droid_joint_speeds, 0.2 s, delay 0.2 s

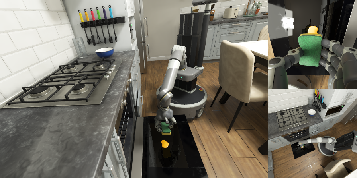R joints -30 58 -9 65 -10 67 47, 694 302 413, 0 0 -100, 71 -71 0, 45, tips 0 -36 176, 30 31 178, 0 32 178, -30 31 178. Torso joints 311. Camera 1226 720 1159, -50 -70 -51, -76 64 -12

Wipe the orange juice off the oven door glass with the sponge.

[0.00, 0.00, 0.00, -0.01, 0.00, 0.01, -0.01, 0.81, 0.000, 0.000, 0.000, 0.000, 0.000, 0.000, 0.000, 0.000, 0.000, 0.000, 0.000, 0.000, -0.098]
